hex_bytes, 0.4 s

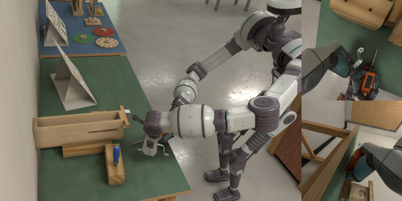R 151 1057 1090, -86 39 -32, 34 -2 -94, 36, tips 26 30 154, 30 87 155, 5 85 154. L 148 1009 988, 33 61 72, 14 -79 60, 2, tips 21 -47 153, 29 -69 155, 6 -69 154. Base. Camera 1888, 8 60 80, 99 -13 0

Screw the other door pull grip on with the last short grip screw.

7E67FB834800800800D44800800800800800800800800800800800800800800800FFF800800800800800800800800800800800800
